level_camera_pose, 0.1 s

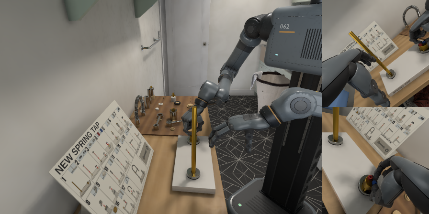R 121 506 763, 6 99 -15, -95 1 -31, 3, tips 17 31 108, 25 57 109, 6 44 68, -13 41 61. L 201 385 513, -26 97 6, 94 26 -22, 96, tips 17 13 122, 29 -106 123, 6 -107 125, -18 -107 121. Base. Camera 570, -3 42 91, 100 6 0
R530627441506599485405501469003t500500500i500500500m500500500r500500500 L550596378474597506594526478096t500500500i500500500m500500500r500500500 B500500500

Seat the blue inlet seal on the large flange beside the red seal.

R530626441506599485405501470004t500498500i500501500
